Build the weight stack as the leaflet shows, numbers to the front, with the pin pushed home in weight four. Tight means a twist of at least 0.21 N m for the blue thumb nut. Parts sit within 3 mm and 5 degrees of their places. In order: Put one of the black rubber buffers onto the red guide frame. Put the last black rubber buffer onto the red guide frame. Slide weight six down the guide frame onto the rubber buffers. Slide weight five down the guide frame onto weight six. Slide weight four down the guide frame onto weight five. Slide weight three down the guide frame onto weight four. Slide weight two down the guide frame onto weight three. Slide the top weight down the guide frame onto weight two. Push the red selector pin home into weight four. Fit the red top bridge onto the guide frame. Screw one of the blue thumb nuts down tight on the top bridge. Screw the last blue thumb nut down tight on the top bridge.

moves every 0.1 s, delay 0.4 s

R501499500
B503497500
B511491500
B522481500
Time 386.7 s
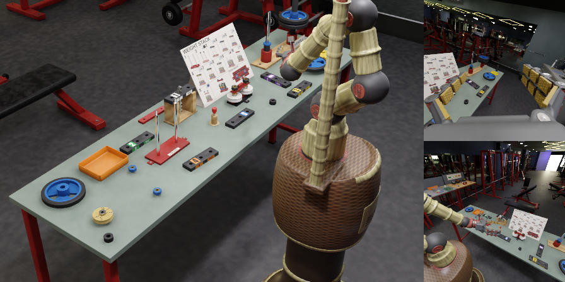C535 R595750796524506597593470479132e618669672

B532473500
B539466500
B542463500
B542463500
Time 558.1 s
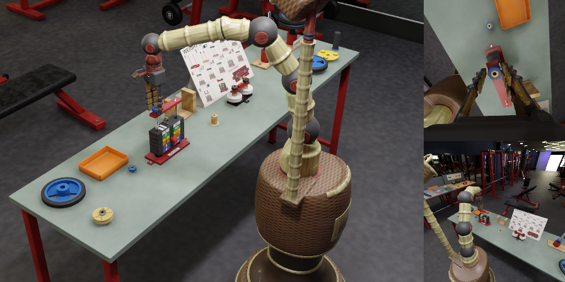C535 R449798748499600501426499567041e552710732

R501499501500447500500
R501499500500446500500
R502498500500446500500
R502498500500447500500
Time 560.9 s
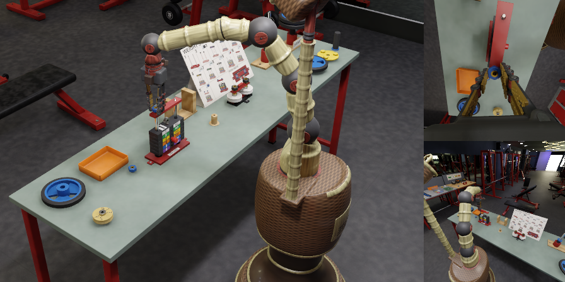C535 R449798748499600501590501457030e552710732

R502498500500553501500
R502498500500553500500
R502498500500553500500
R502498500500554500500
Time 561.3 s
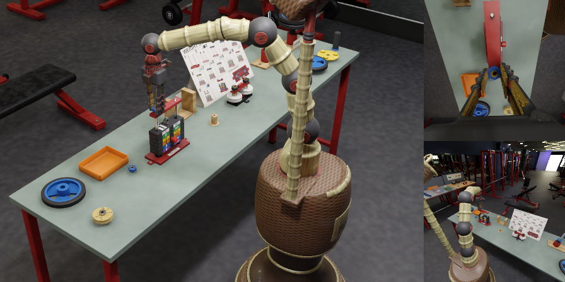C535 R449798748500600501568501427030e552710732

R502498500500554500500
R502498500501553500500
R502498500501553500500
R502498500501553500500
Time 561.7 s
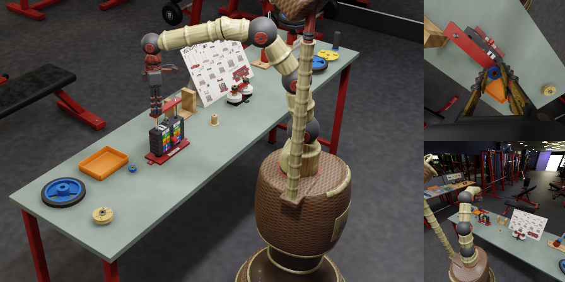C535 R449798748500600500499500400030e552710733

R502498499501554500500
R502498499501554500500
R502498499500553500500
R502498499500553500500
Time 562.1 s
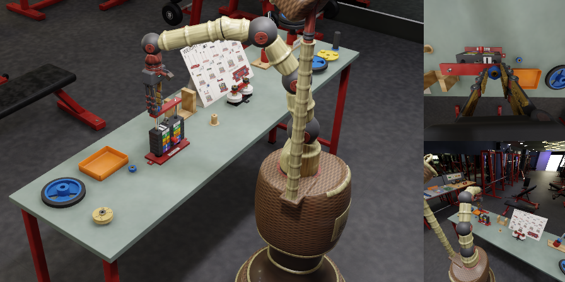C535 R449798748499600500430500429030e552710733

R502498500500553500500
R502498500500553500500
R502498500500553500500
R501498500500554500500
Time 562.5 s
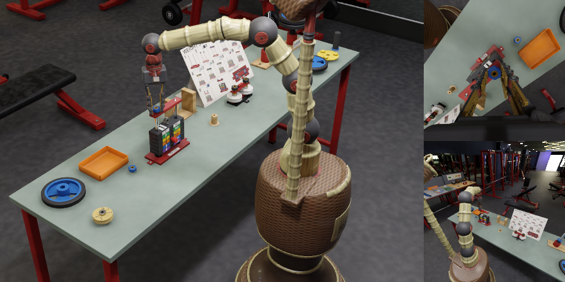C535 R449798748499600500400499497030e552710732

R501498500500554500500
R501498500500553500500
R501498500500550500500
R503498500500534500500
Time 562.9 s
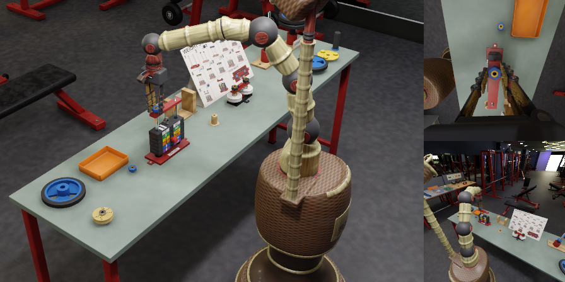C535 R449798748499600500425499566030e552710732

hold
R503498500500504500500
R502498500
R502498500500501500515
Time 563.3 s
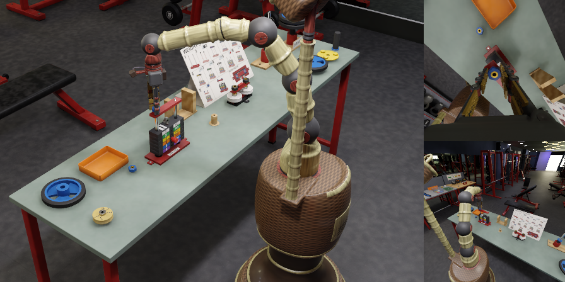C535 R449798748499600500486500599031e552710732

hold
hold
hold
hold
